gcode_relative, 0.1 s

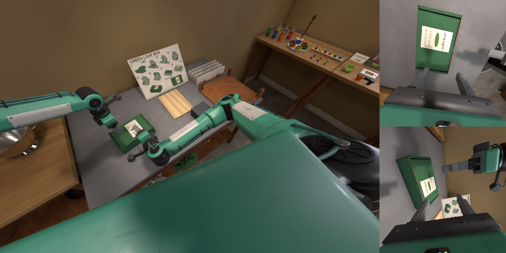R 513 89 203, 87 34 -35, 33 12 94, 70. L 591 195 201, -1 0 -100, -93 -37 1, 70. Base. Head -22 57. Camera 121 -25 758, 50 -21 -84, -38 -93 0

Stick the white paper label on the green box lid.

M2
